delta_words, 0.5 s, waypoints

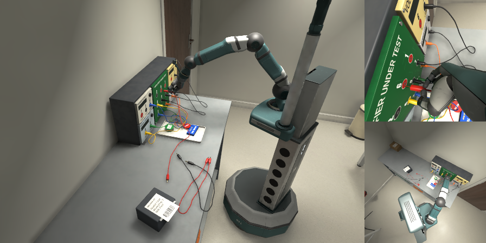R -85 669 1248, -75 55 -37, 27 77 58, 1, tips 17 34 107, 19 56 109, 6 45 63. Base. Camera 857, 0 58 81, 100 0 0

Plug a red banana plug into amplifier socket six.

R left 4 down 1 away 2 cw 1 close 1t501511495i501489493m500500500 B500500500
